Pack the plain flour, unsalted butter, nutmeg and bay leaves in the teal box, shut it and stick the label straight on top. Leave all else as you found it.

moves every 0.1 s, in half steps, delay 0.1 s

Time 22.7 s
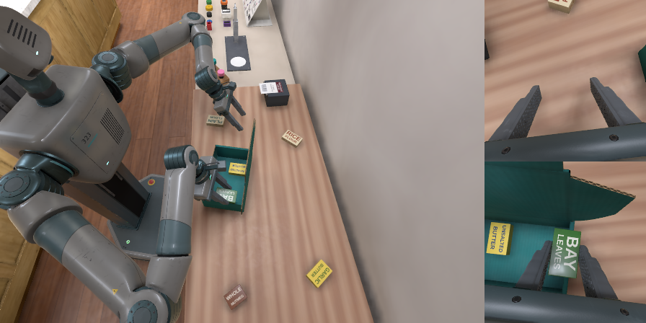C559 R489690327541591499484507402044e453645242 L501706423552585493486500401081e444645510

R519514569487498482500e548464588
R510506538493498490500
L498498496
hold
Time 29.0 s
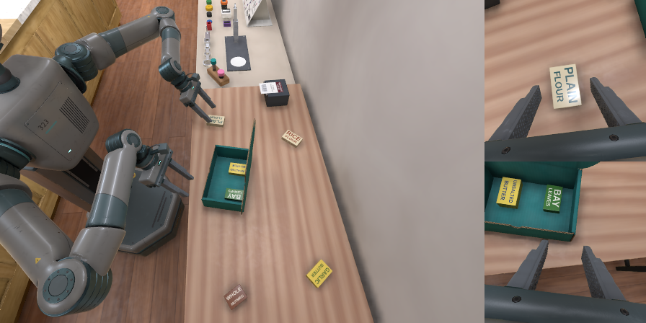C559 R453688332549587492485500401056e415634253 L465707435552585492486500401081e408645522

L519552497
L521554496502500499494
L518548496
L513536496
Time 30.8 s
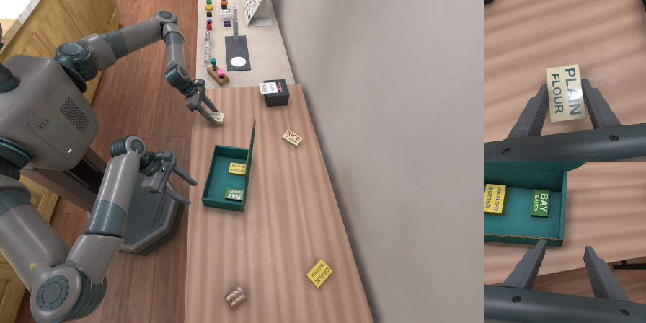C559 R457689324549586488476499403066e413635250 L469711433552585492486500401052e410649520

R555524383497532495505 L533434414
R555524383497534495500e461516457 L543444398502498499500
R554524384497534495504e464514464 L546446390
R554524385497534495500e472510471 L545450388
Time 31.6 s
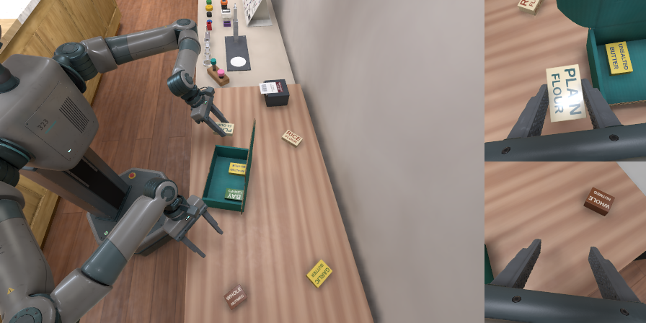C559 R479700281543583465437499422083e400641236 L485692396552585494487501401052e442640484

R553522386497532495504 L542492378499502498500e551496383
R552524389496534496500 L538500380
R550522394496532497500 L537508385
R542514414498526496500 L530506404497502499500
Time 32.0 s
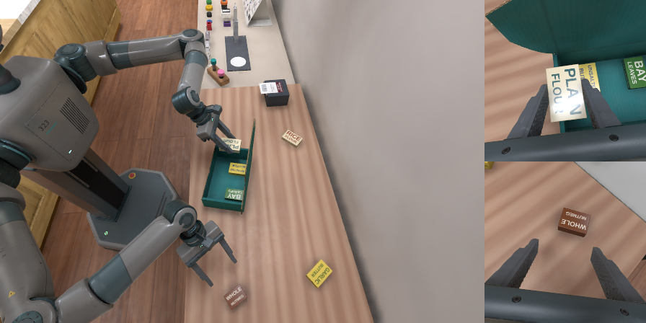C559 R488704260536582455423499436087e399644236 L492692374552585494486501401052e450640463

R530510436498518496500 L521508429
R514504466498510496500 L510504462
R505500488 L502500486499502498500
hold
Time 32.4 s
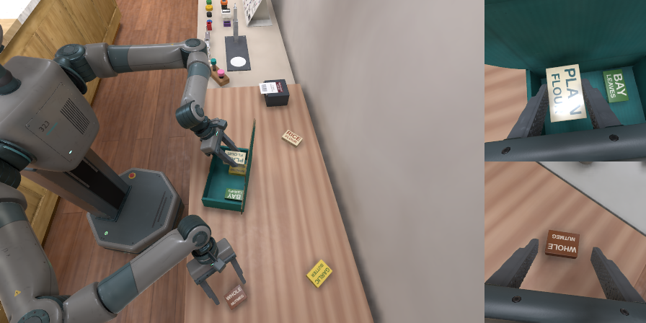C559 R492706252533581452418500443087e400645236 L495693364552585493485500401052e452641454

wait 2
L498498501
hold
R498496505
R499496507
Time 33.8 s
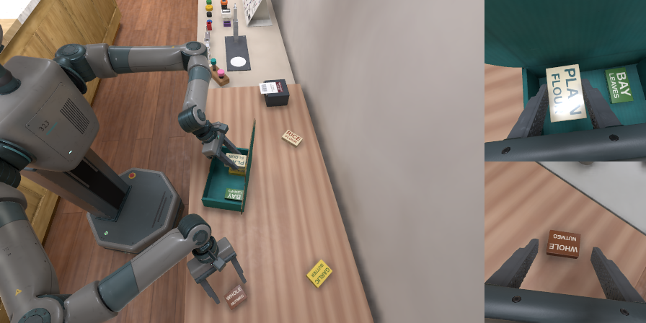C559 R493706252533581452418500443087e400645236 L496700365552585492485500401052e452644454

L505566506
L504546504
L503532505
L502516504e498506501
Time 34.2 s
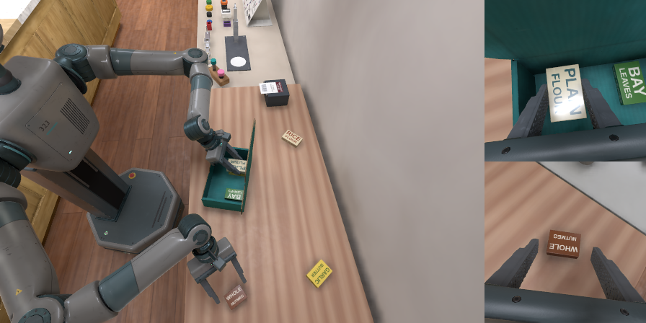C559 R493706252533581452418500443087e400645236 L498711366552585492485500401052e451652455

L499508503500500500512
hold
hold
hold
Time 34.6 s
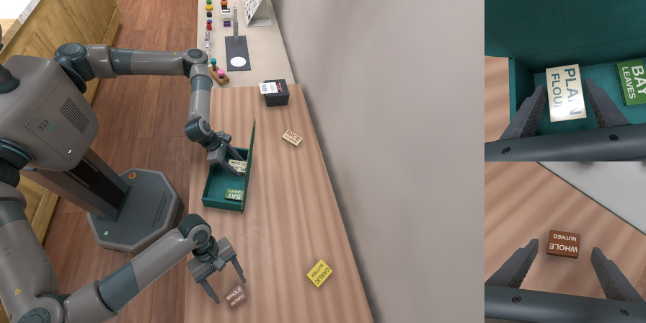C559 R493706252533581452418500443087e400645236 L498713366552585492485500401064e451652455

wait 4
L499496503
hold
hold
hold
R505514493500502500503
R512534483
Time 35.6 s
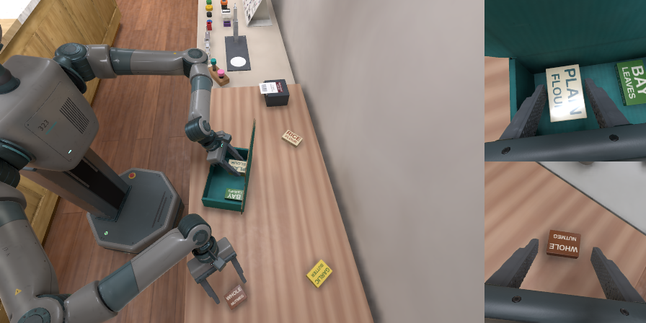C559 R493706252533581452418500443088e400645237 L498713366552585492485500401064e450652455

R517550476
R517552476499500498492
R514546479
R510534484
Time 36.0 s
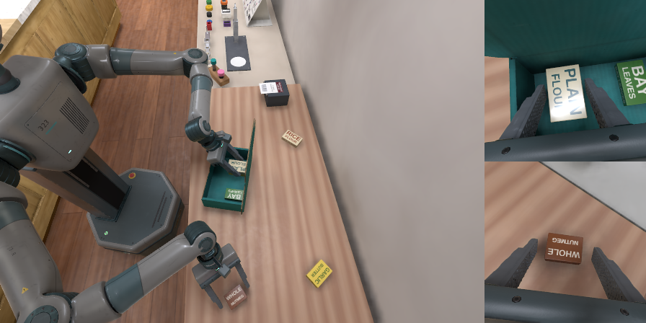C559 R496715248533581452417500444081e401650238 L498713366552585492485500401064e450652455

R504518491
hold
hold
R498496501500500500476
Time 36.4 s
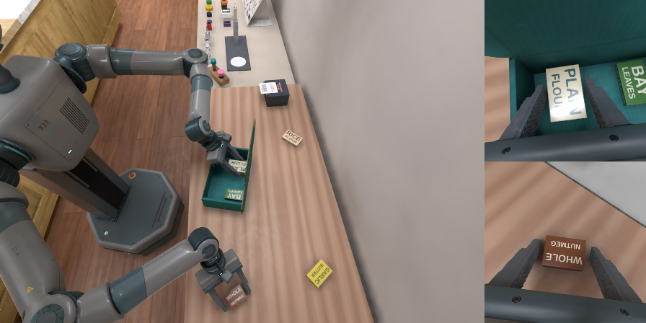C559 R497718246533581452417500444082e401651238 L498713366552585492485500401064e450652455

hold
hold
hold
hold
hold
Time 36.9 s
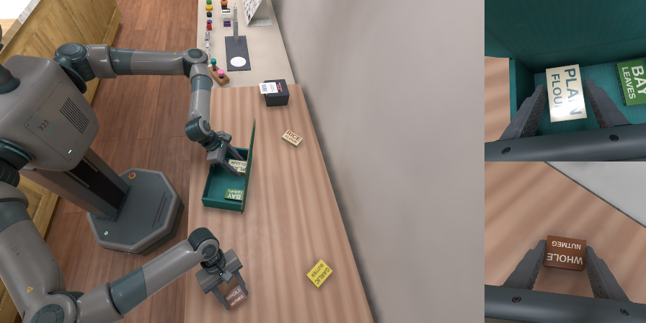C559 R497718246533581452417500444061e400651238 L498713366552585492485500401064e450652455

R496474506 L496476502
R493450513500498500500 L495448503
R487426531498494501500e504462498 L493410504
R481418552498486501500 L491390509501504502497
R474424582496476502500 L492384515504516504500
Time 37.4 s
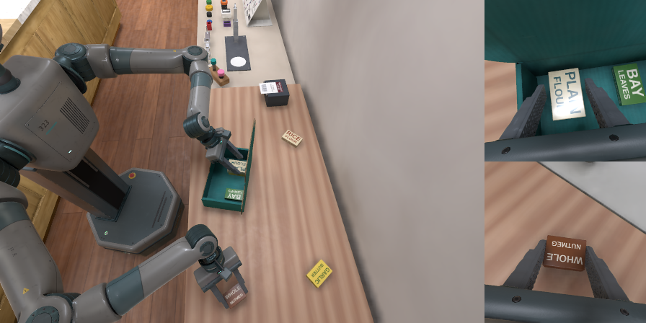C559 R496712248534581452418500443061e400648237 L498706366552585492485500401064e451648456

R470438605495468503500 L493392526509528509500
R468448619495462503500 L496406531513536512500
R469452625495460503500 L495418534513540512497
R470454627496460504500e524476521 L496424536513542512500
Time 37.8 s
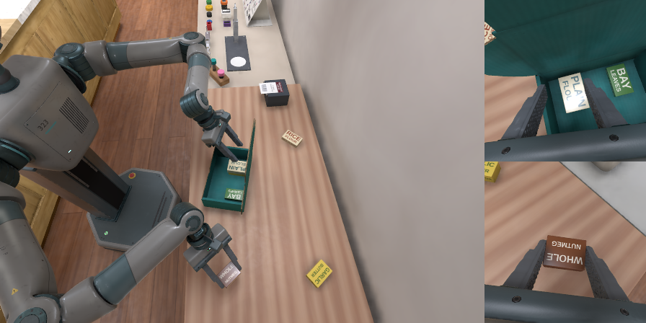C559 R492700264541580456429498429061e401642237 L497686369548587489471504404061e451636460

R474460632497462504500 L495428534513542512500
R480466633497462504500 L497428535513542513500
R488474636499464503500e545484545 L498434532513542513496
R495482637501466502500e547488553 L500442531513542512500e493460508
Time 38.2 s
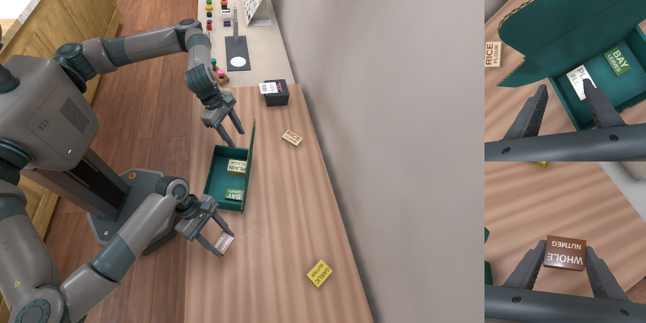C559 R487693287549580465448495415061e405638241 L496674375538591485447508415058e449628466

R503486640503468501500e552492559 L504448530514542511500
R508494641504468500500e552500563 L507456528513542509500
R514498639506470499500 L510464524513542509496
R521506635506472499500 L513472521513542509500
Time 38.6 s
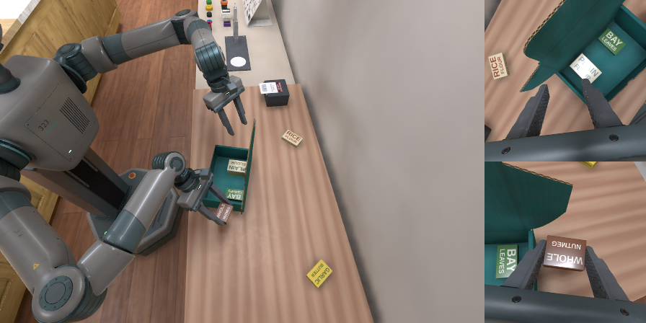C559 R488691315555580478469495405061e416636254 L497663381526595485425510435050e447620467

R522508630506476499500 L513476518513542509500
R521508608506480499500 L517482516513542509500
R516506581506486499500 L519486515513542509496
R509502545 L521492514513542509500
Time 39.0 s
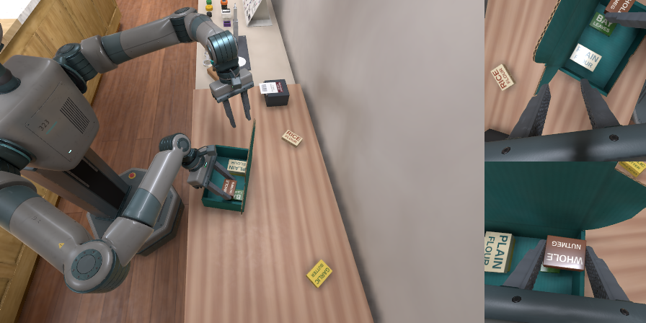C559 R492692336557581489482499402061e423639265 L501660385516598487410509458046e448618463

R503500519502496499500 L521496512514544506500
L523502511514544506500
L524504508514544506496
R497500499 L527508509513542507500
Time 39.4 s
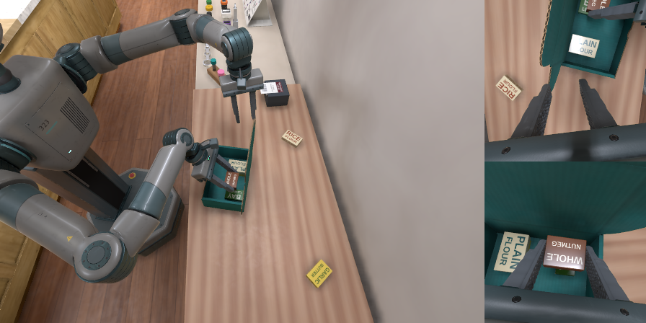C559 R493693340558581491485500401061e424639267 L505660387508599492402507484042e449616456

L529510508513542507500
L528512506512540505500
L523512506511534504500
L515506504507522501500
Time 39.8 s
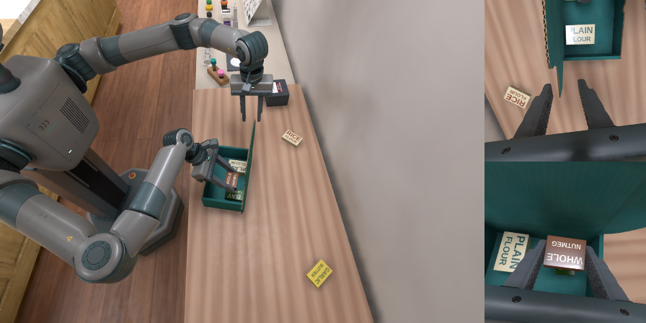C559 R493693340558581491485500401061e424640267 L510661388503600497400503507042e451616450

L505502502504510500497
L500498500502502499497
L496498502500500500500
hold
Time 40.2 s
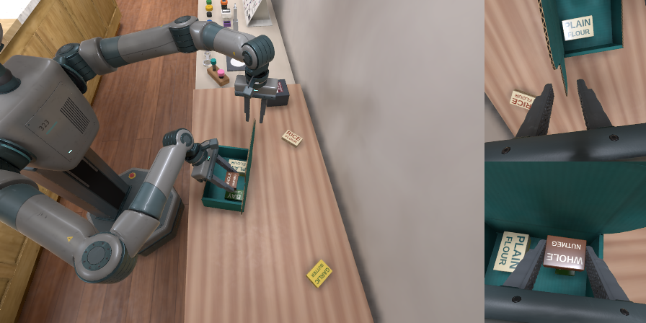C559 R493693340558581491485500401061e424640267 L512663388502600500401502517039e451616446

hold
L497498499
hold
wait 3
R497498499
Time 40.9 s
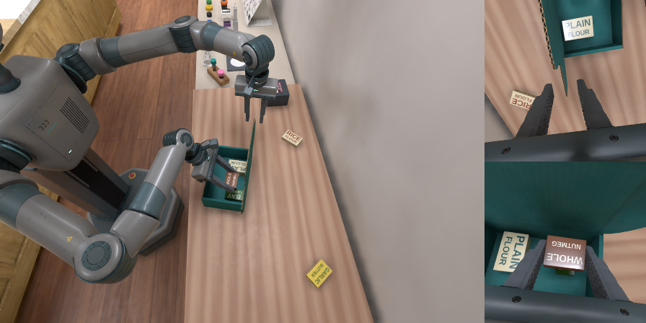C559 R493693340558581491485500401061e424640267 L512662388502600500401502517039e451616446

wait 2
R499514498
R501534497e498516496
R504562494
R507578492
R507578492 L497498499
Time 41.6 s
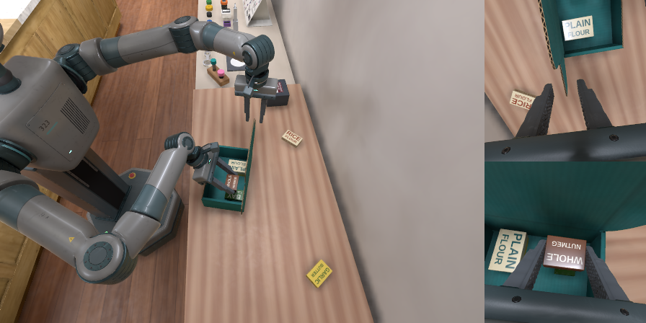C559 R493700339558581491485500401061e423644266 L512663388502600500401502517039e451616446

R504568496
R503548496
R501534497
R500518500
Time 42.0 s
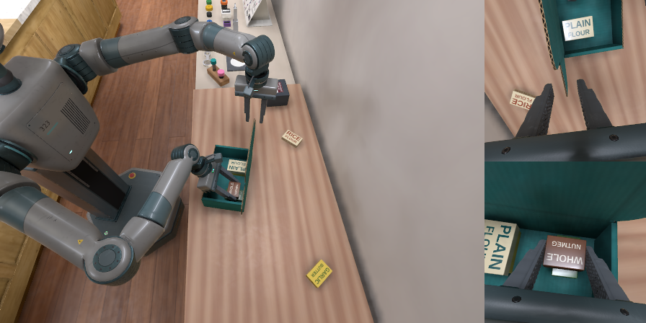C559 R495712338558581491485500401061e423651266 L512663388502600500401502517039e451616446

R500508500500500500513
R498500501
hold
hold
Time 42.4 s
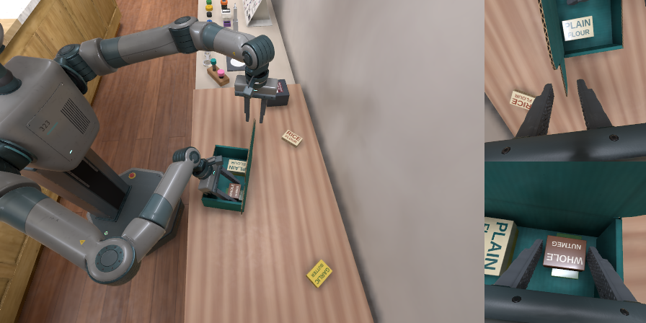C559 R495714338558581491485500401074e423652266 L512663388502600500401502517039e451616446

hold
hold
R497472499
R496446500
R495408498
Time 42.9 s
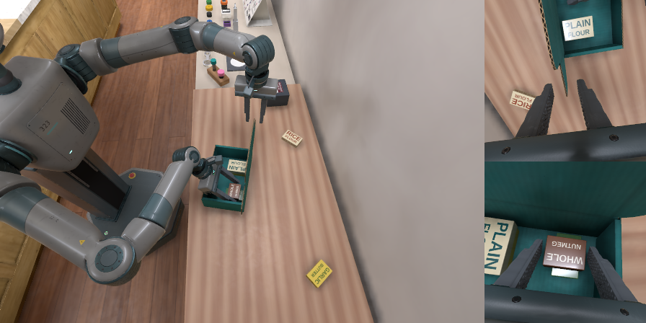C559 R495712338558581491485500401074e423651266 L512663388501600500401502517039e451616446

R492388497499496503497
R489380487496486504500e493422477
R484388477492474511497
R480404465489464514500
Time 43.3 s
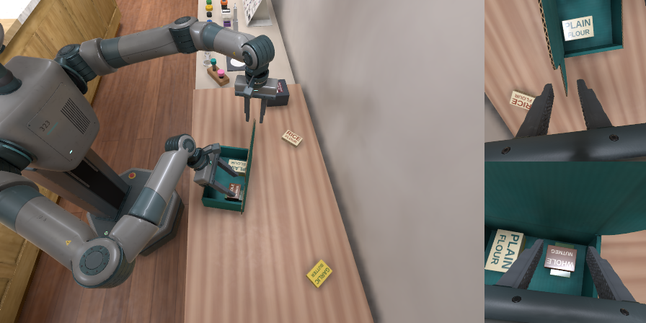C559 R493691336556582493492497400068e422637263 L512663388501600500401502517039e451616446

R479414463488460517500
R480422461488458517500
R480426461488460517495
R481430462488460517500
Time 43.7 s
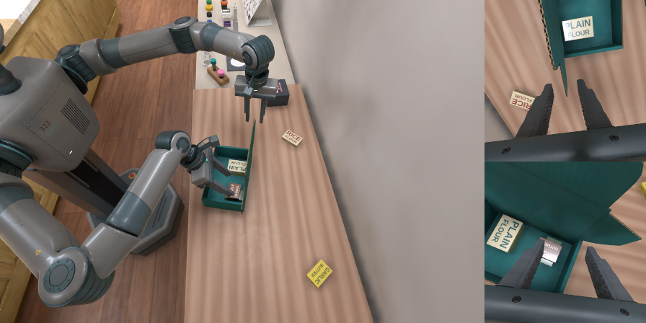C559 R490678330550587500515491401063e418629257 L512663388502600500401502517039e451616446

R484434463487460515497
R487440466487458515500
R493446468487458515497
R496456470488458517500
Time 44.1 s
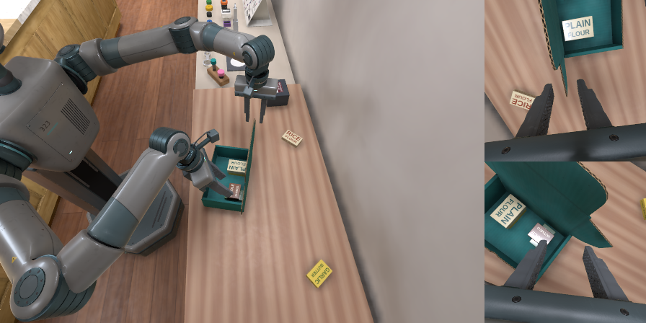C559 R488667324541591505540487409057e413622252 L512663388502600500401502517039e451616446

R500464473488458517497
R504470478487458515500
R506476481489458514497
R509482482489458514500
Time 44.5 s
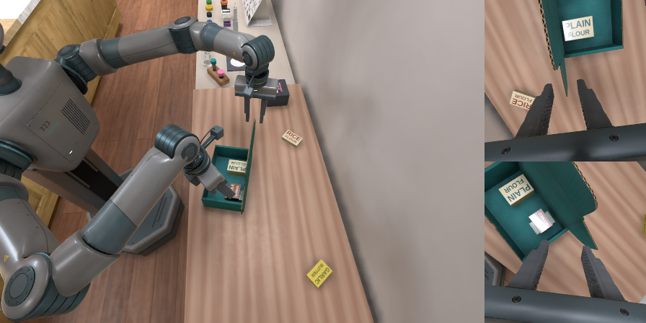C559 R489660319528596507566486426051e413617254 L512663388502600500401502517039e451616446

R513486482489458514497
R516492483487458515500
R520496486487458513497
R522502487487458513500
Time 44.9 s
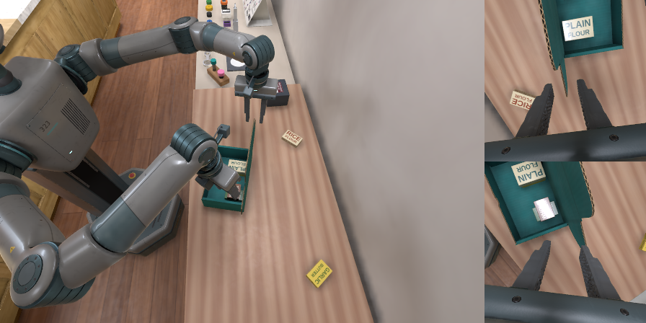C559 R491659316519598507582489443045e415616257 L512663388502600500401502517039e451616446

R524504490488458513497
R526508489489458514500
R529512490489458514500
R527512491488460513500
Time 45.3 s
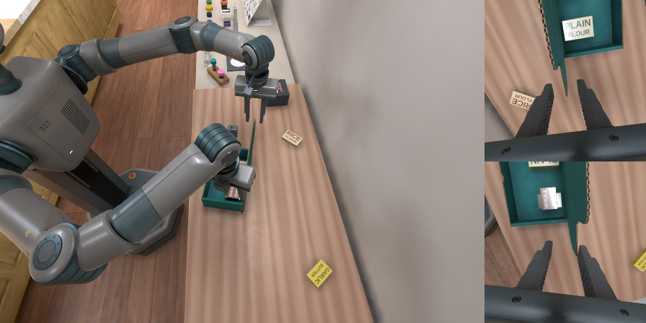C559 R496660314508600504594494467042e420615265 L512663388502600500401502517039e451616446

R523512493490466512500
R514506497494478505500
R504502498496490502497
R497498499499498498497
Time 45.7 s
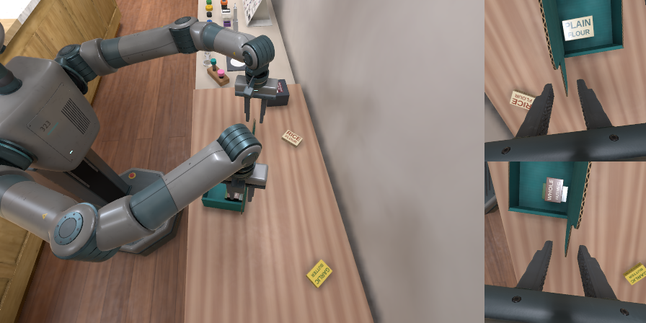C559 R500662313501600500599499486041e425615275 L512663388502600500401502517039e451616446

hold
R497498499500500500500
R498498501
hold
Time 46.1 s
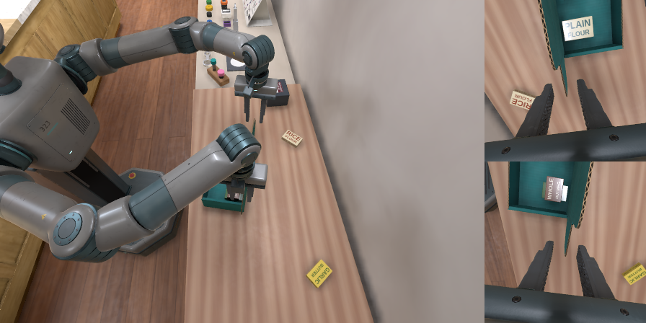C559 R500662312502600500599498486039e425615275 L512663388502600500401502517039e451616446

hold
hold
R498512501 L496512497
R500530504500500500497 L496528496500500500496
R501550506 L497548495
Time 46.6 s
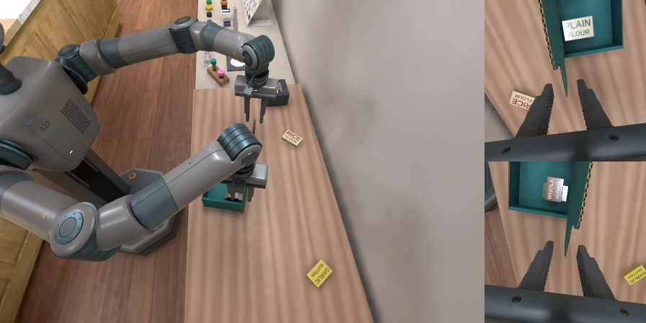C559 R500663313502600500599498486039e425615275 L512663388502600500401502517039e451617446

R500558509 L497558495499502498500
R499556507 L497554495
R498544505 L496544496
R497524504 L497524495
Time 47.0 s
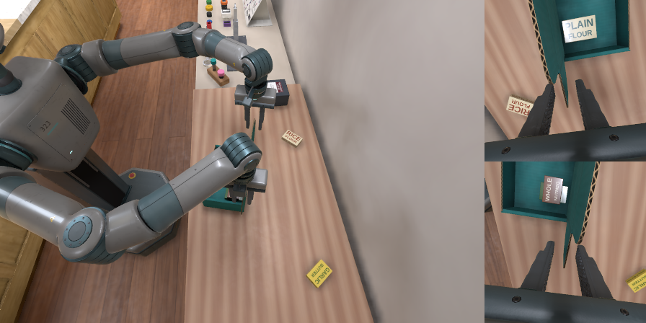C559 R501672314501600500599499486036e426620274 L512673387502600500402502517035e452622447

R496510502499500498497 L496510497
R496500502499500498497
R497498499500500500467 L498498501500500500465
hold
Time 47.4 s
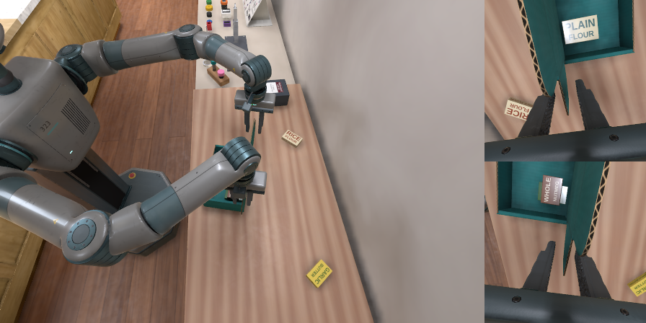C559 R501676314502600499599498486033e426622274 L512676386502600499402502517035e452624448

hold
L496498500
hold
hold
hold
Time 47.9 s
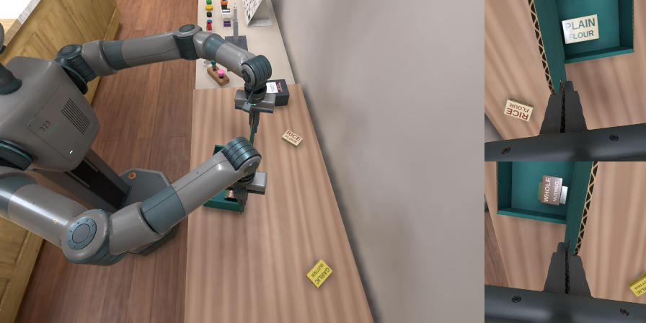C559 R501676314501600499599499486002e426622274 L512676387502600499402502517002e452624448

R490498503501512497500 L491498500501486497500
R485498505502526495500 L487498500500474496500
R479498506501538493500 L480498501498462492500
R477498507503544492500 L478500500496456493500
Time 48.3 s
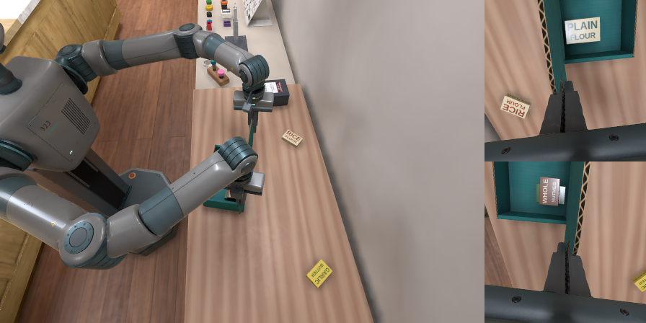C559 R500676314503600499597497477002e425622272 L511676387504600499400504508002e452624449

R476500510503546492500 L475500499496454493500
R479500511503546492500 L477500498496452493500
R479500511504546491500 L477500498495452494500
R479500511504546491500 L478500496495452494500
